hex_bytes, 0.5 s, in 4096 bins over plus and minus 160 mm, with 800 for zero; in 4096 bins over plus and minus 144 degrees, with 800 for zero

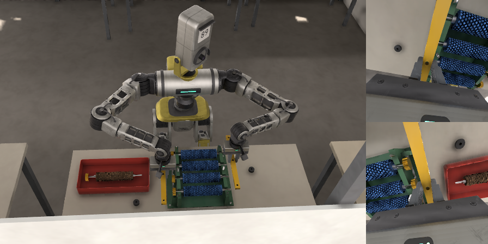R -45 1401 906, 0 100 0, -100 0 -7, 21. L 279 1380 986, 0 100 0, -100 0 -6, 21. Base. Camera 2346, 2 75 66, 100 -3 0

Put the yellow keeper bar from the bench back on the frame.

5AB4BF81E800800800FFF7FF97F931800800800FFF800800800
